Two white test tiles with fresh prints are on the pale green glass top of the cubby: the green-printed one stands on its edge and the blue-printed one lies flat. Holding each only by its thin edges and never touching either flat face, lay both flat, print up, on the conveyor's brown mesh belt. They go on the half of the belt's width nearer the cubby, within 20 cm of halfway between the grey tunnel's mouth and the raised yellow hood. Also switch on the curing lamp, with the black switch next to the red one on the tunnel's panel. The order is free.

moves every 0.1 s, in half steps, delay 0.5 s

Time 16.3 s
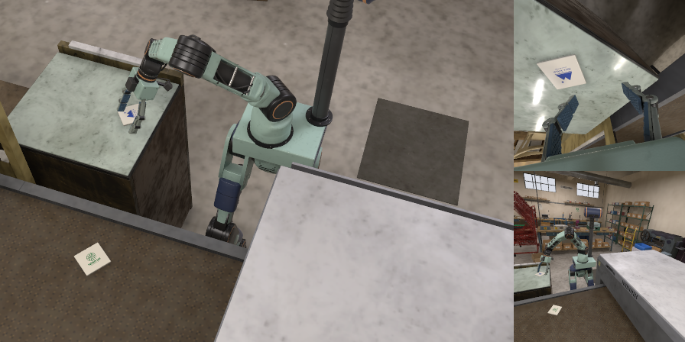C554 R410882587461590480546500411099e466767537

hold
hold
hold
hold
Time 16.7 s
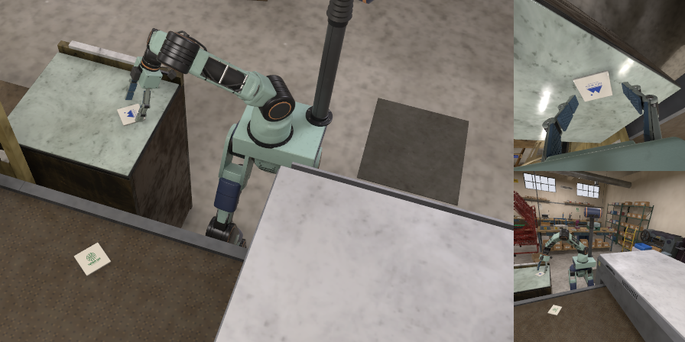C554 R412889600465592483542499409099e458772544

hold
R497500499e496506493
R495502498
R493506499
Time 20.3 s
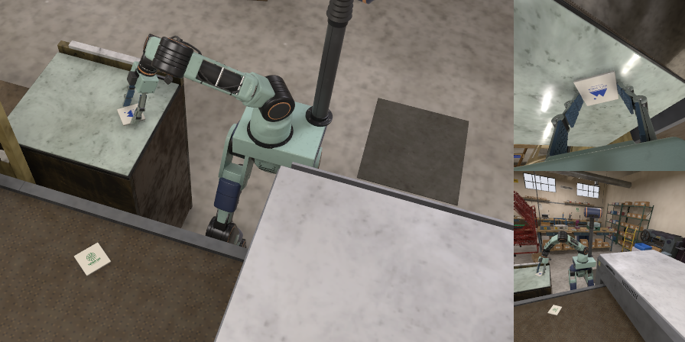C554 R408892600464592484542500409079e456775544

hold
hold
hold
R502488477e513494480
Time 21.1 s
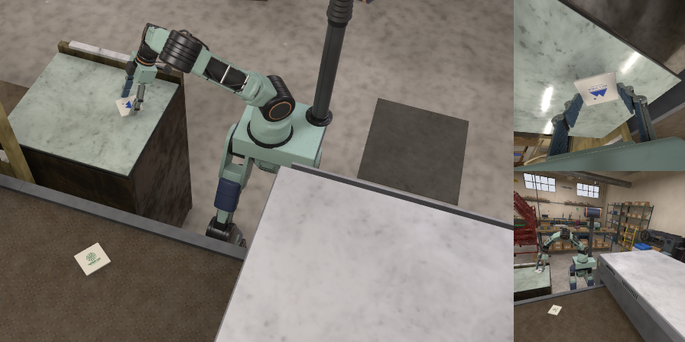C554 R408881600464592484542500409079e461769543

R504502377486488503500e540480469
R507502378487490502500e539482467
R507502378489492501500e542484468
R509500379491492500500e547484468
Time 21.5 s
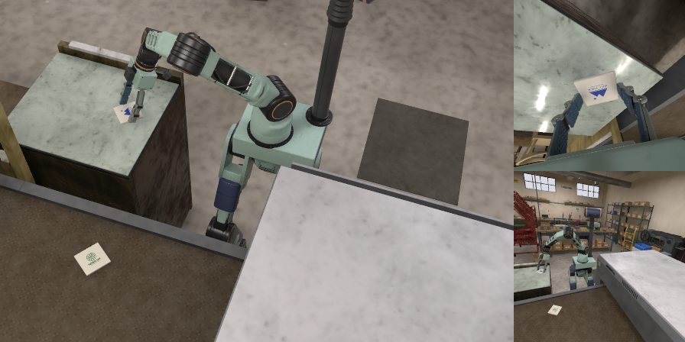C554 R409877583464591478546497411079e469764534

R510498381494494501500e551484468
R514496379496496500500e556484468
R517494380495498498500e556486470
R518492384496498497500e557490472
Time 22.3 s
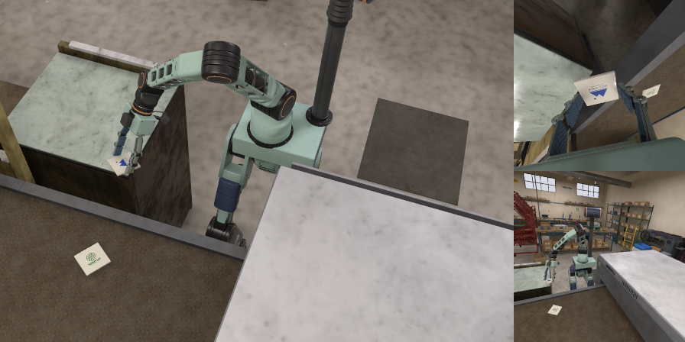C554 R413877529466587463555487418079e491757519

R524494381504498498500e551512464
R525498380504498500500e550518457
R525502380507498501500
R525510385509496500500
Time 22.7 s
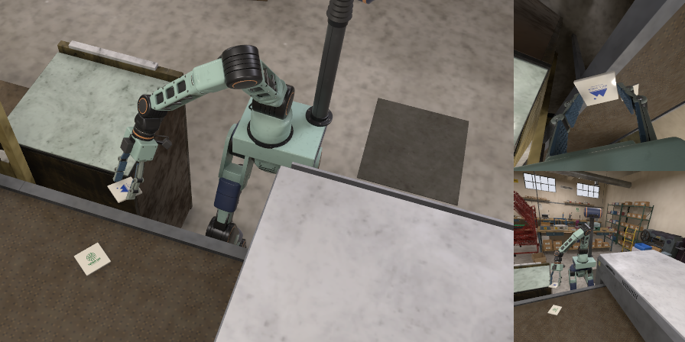C554 R418876503467587463556486418079e504755514

R528518386512496501500
R528532390512496501500e542564432
R524542405510496502500
R516554434507496501500
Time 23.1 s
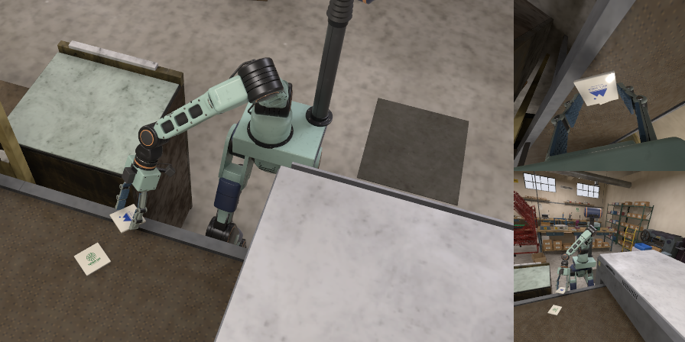C554 R423875477468589467557490418079e515759504

R507558465503496501500
R503550487
R501536497
R499516503
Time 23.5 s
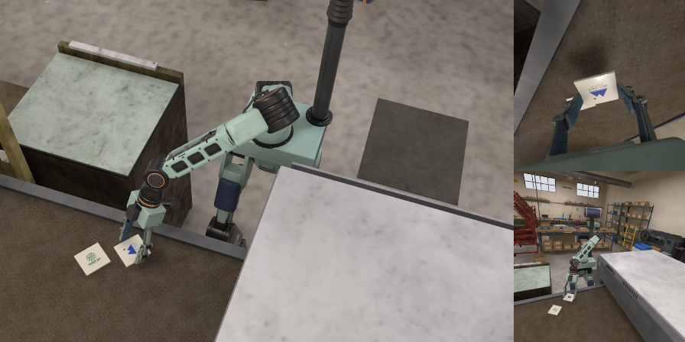C554 R429882454469592475559498419079e524773490

hold
hold
hold
R500500500
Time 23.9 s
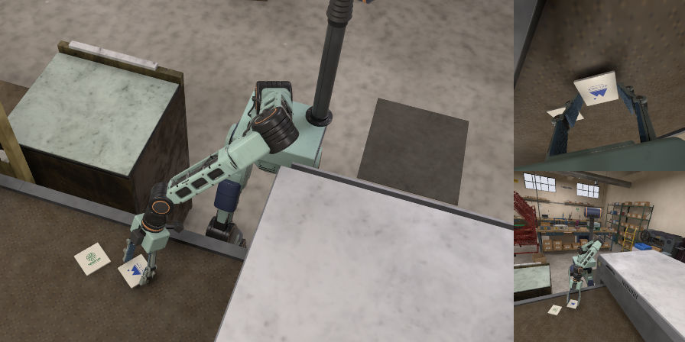C554 R430893449469592476560500420079e522779485

R500504500
R500508500
R500510500e503512492
R500510500e503512492
R500508500e498506496
R500500500
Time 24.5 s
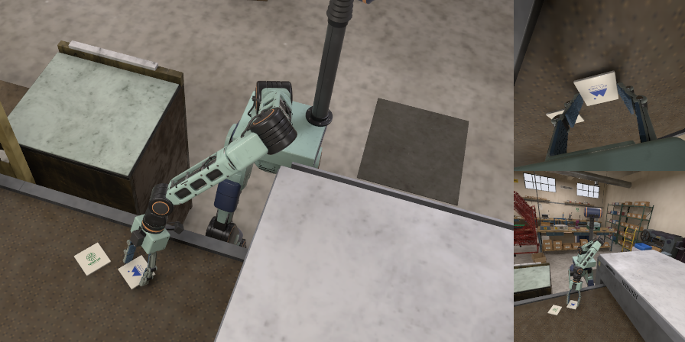C554 R430894449469592476560499420079e521779485

hold
hold
hold
hold
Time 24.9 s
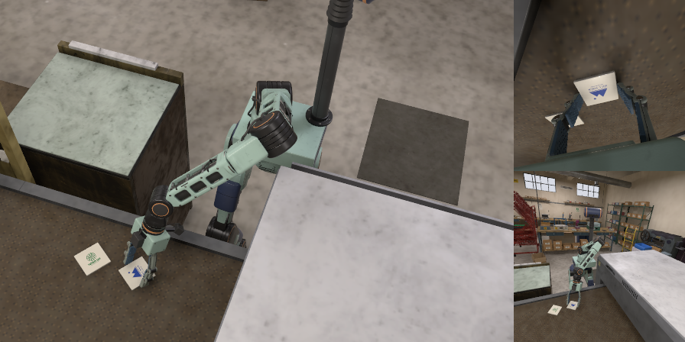C554 R430896449469592476560500420079e522781484

hold
R500500500500500500520
hold
hold
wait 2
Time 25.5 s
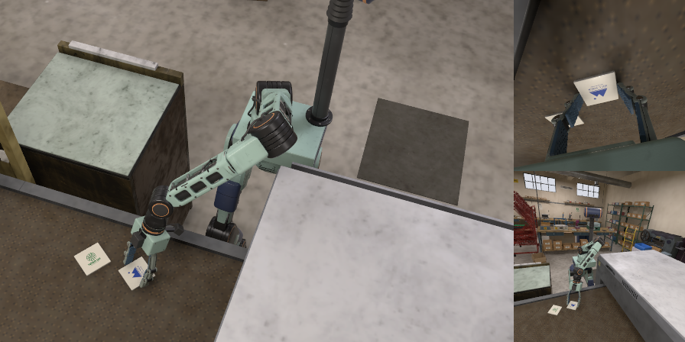C554 R430896449469592476560500420079e522781484

hold
R504480500498498501500
R510456497496494502500
R527432491491488500500
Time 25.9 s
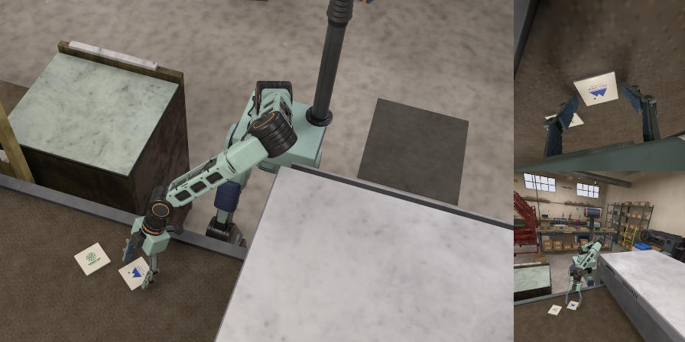C554 R430896449469592476560500420099e522781484

R544416485484482499500e518426558
R556402481479478499500e522418576
R565394479479476497496
R573390475478476495500
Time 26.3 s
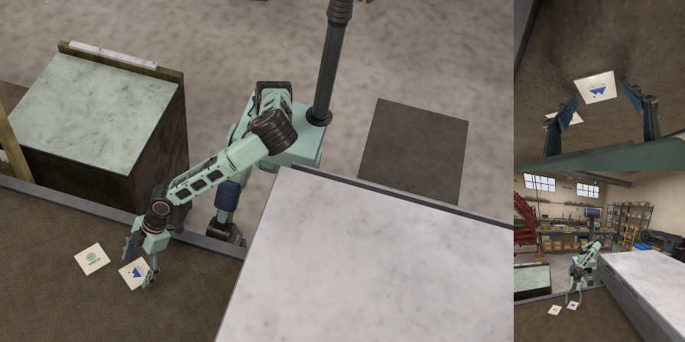C554 R431891449469591474562499422099e523777487

R573392475478478495492
R574394474477478498500e511440604
R577396475477480498495
R579394474477480498500
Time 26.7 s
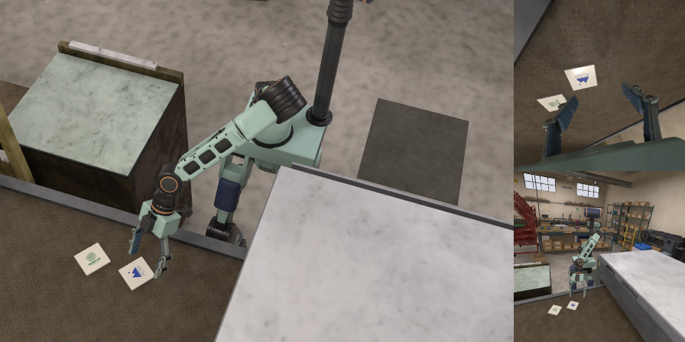C554 R443870445475586456574488434099e527759503

R579396474475482499495
R580402476475484499500
R583404474475484499495
R586404475476484501500
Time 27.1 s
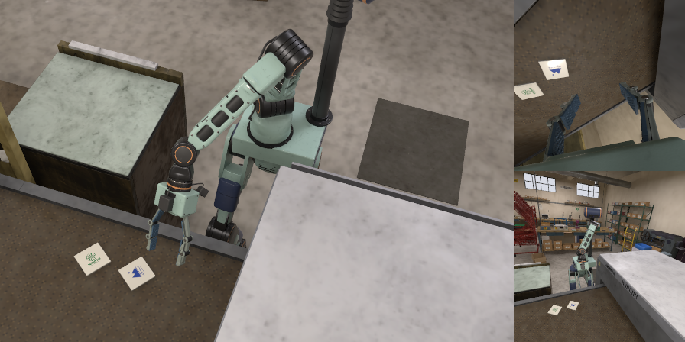C554 R459846439485577438583476450086e530745527

R588406474475486503495
R592404474472490503500
R595408475472492503496
R601414474473496504500
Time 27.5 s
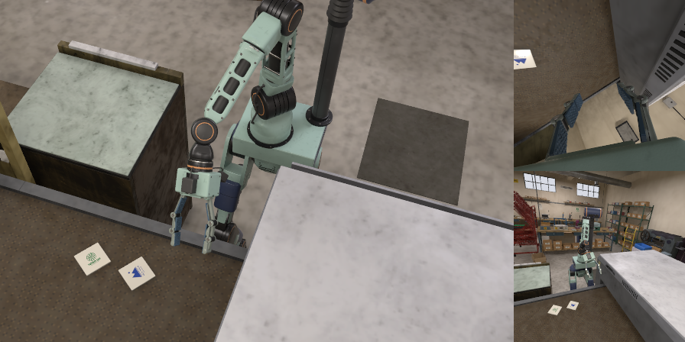C554 R477824433493564423589468466076e521739555

R606420474472498507495
R608424475473502509500
R612432478473504509495
R618440482473508509500
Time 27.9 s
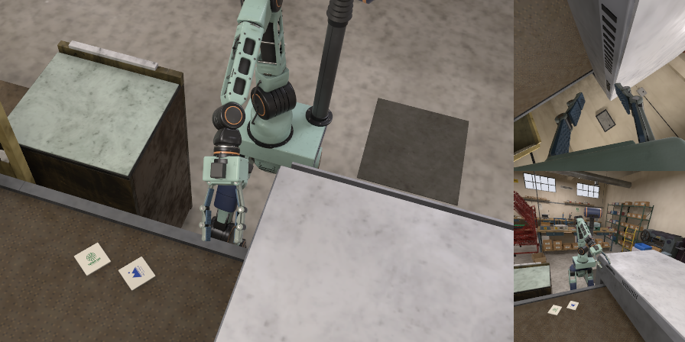C554 R497804428498547412592466480067e513741571

R622446484473510509495e524492459
R626456489474512511500e540492445
R630466496476514514495
R630474505478516515500
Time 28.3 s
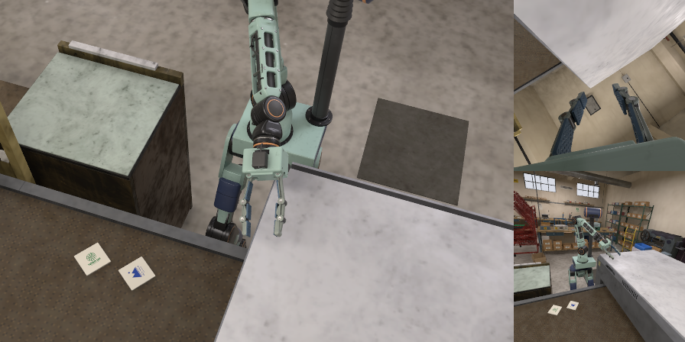C554 R521787422494529404594469485057e513741572

R628484515481516516496
R626494529486514516500
R625500541488514517495
R618506553493512517500
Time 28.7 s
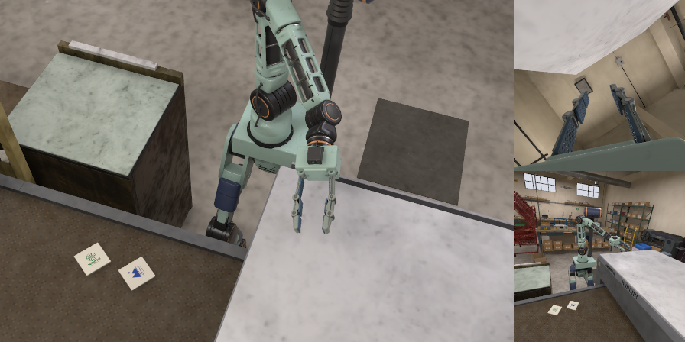C554 R549777420483509402595473481046e522739561

R614512564497510517500
R604518571500506518500
R599524578505504520500
R596532586508504521500e564520504
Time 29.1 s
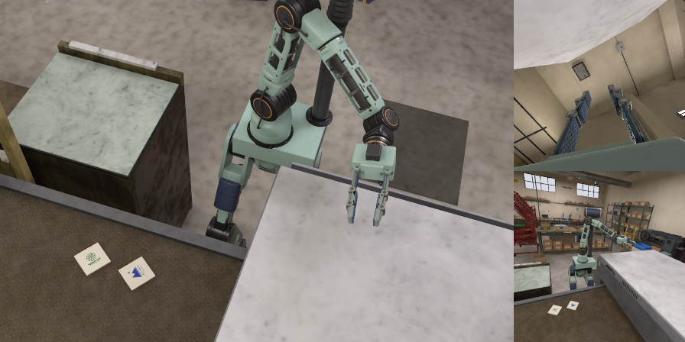C554 R576775426472495404595482473037e539741549

R588538592508504521500e565522510
R578548595510502520500
R568558596512502521500
R553568594513502522500
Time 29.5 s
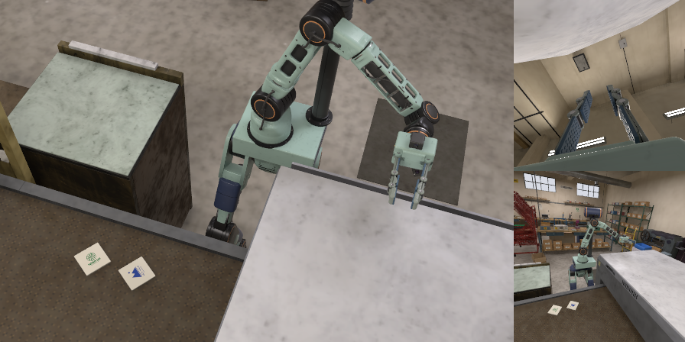C554 R600779442468492406595496468037e554745545

R544580594515500522500
R524592589515500522500
R505600578513500522500
R489608568513498522500
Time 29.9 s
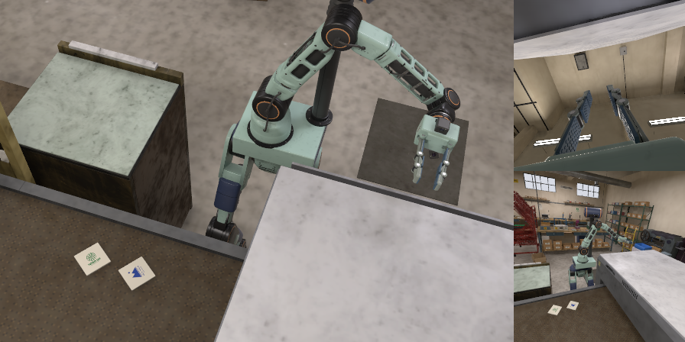C554 R618789463467494406593513466037e567749548

R477612561512500521500
R464616554512500519500e542532513
R460616545512500519500e544534525
R452616539511500517500e546540529
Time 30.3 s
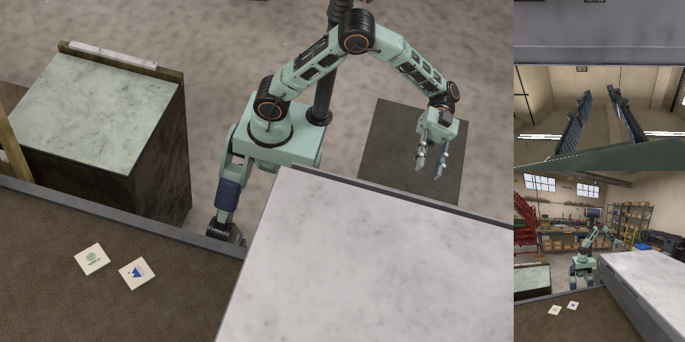C554 R624809483468498405589533469037e577755551

R448614535509502518500e549548509
R443614528509502518500
R441614525508500516500
R444608521508500516500
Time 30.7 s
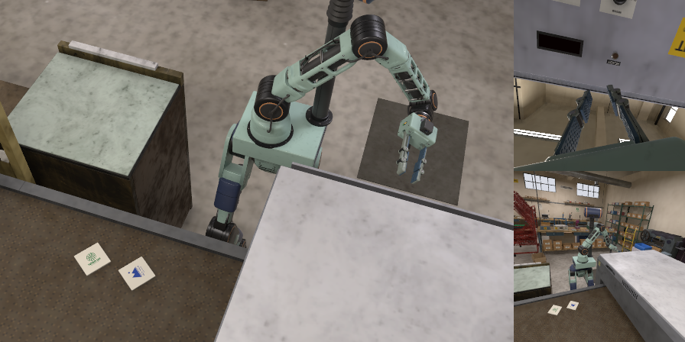C554 R616834495469501405583549474037e587762555

R451598513506500517500e548576489
R462584499504500516500e542574481
R476560487502500513500
R490530489501500506500
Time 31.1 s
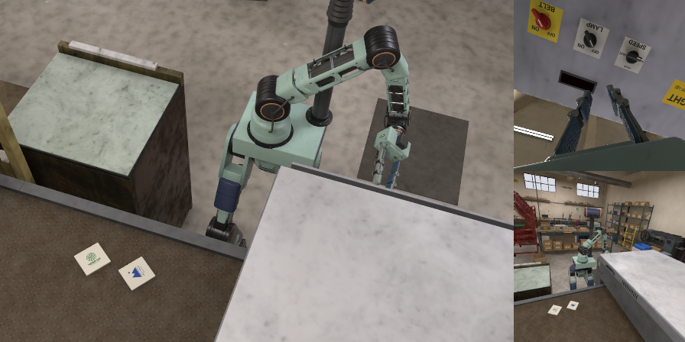C554 R604860502470501405576561477037e599776556

hold
R500502500
R500500500
R499500498
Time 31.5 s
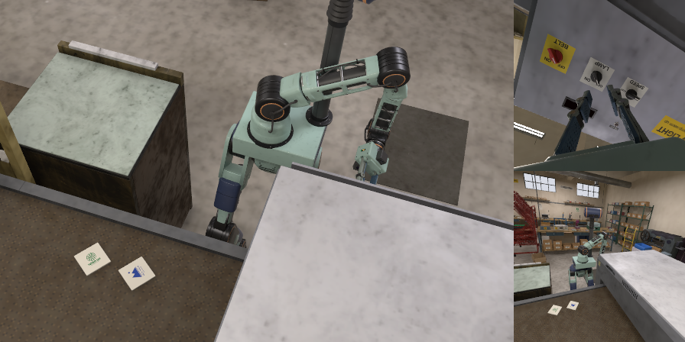C554 R596877503470499405568570478037e608792554

R489498487
R478498473500500500495
R470498461
R471498459500500500489
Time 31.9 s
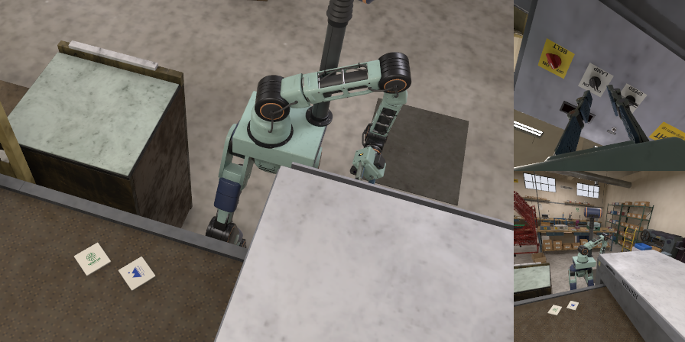C554 R595879502470500405568570478037e609793554

R480500463
R488500470
R496498482
hold
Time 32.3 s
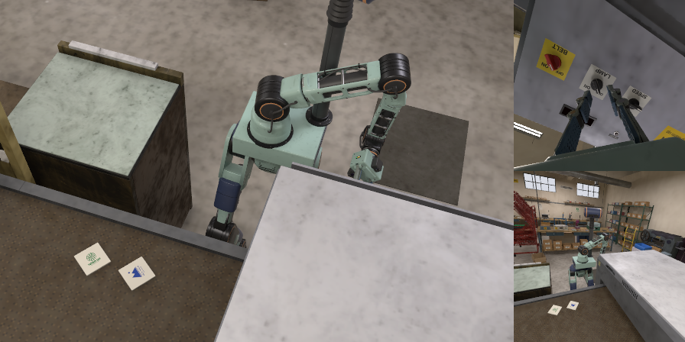C554 R591878497470500405568570479032e608792551

hold
R500500500500500500474
hold
hold
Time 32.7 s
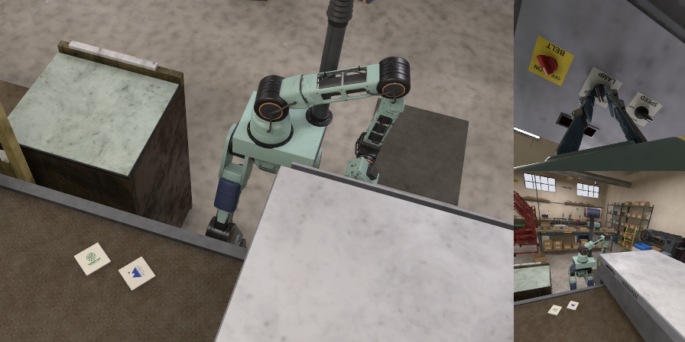C554 R588878491470500405568571479026e607791547

hold
hold
hold
R499500503499500498500
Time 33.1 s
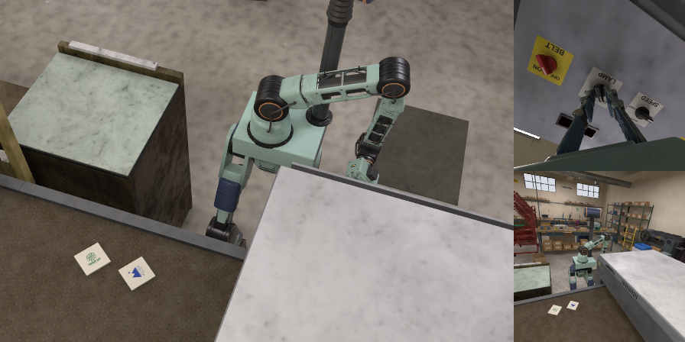C554 R588878491470500405568571479015e607791547

R499500503495500485500
R499500503489500465500
R499500503483500444500
R499500503477500427500
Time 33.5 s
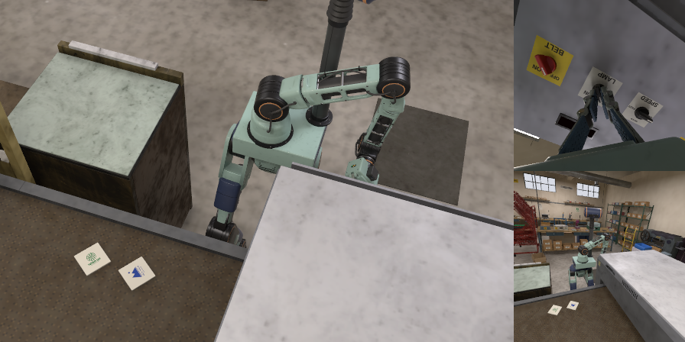C554 R588878490470500405568571479010e607791547

R501500502474500417500
R501500502472500411500
R501500502473498409500
R503500501471498410500
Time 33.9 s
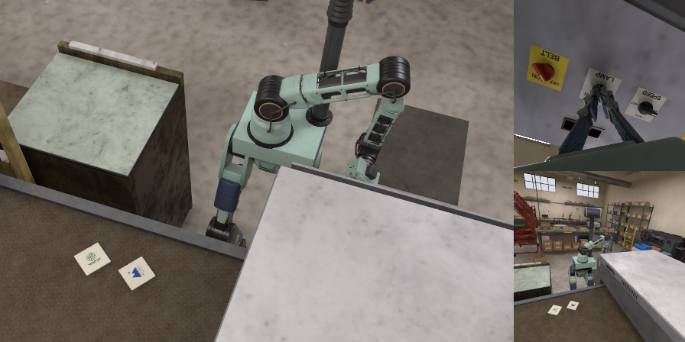C554 R588878490470500405583550474010e607791548

R503500501474500417500
R503500501478498428500
R504500500483498448500
R504500500490498467500
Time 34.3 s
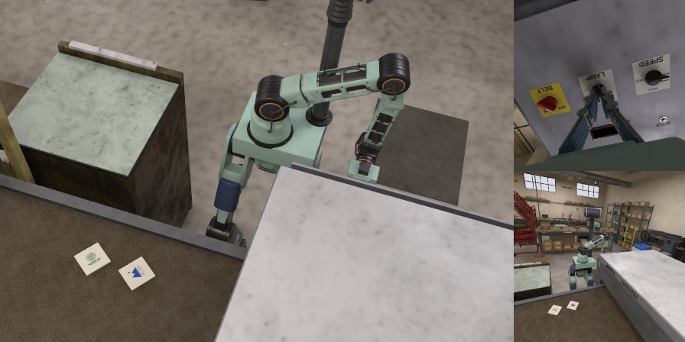C554 R588878491470500405594483470010e607791551

Re501498511
R504500500500498496500
hold
hold
